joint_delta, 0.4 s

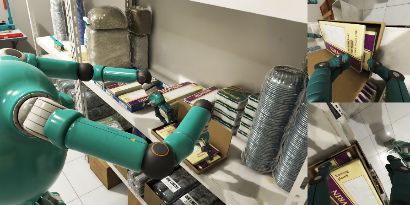R joints 60 72 -41 86 82 -92 -130, 505 -405 894, 1 1 -100, -90 43 0, 126, tips 0 -75 146, 12 74 146, -12 74 146. L joints 84 17 -55 61 79 -57 -37, 589 -152 904, 18 -61 -77, 4 78 -62, 40, tips 0 29 146, 12 -28 147, -12 -28 146. Torso joints 463. Base. Camera -99 -860 1564, 56 67 -50, 78 -62 5

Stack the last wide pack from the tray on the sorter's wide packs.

R496488495508490507516500t500500500i500500501m500500500 L510463497458493511496500t500500500i500500500m500500500 B500500500
